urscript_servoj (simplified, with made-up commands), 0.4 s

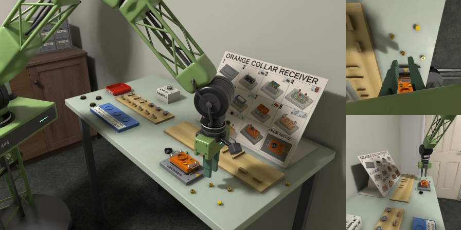R joints 3 46 91 0 43 -165, 936 -46 864, 0 0 -100, -31 -95 0, 23. Torso joints 589. Camera 1069 -729 1410, -30 84 -46, 94 33 -1
servoj([0.0526, 0.8099, 1.5850, 0.0026, 0.7505, -2.8830])
rq_move(198)
set_torso([0.589])

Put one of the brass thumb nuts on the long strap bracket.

servoj([0.0551, 0.8365, 1.5824, 0.0023, 0.7272, -2.9028])
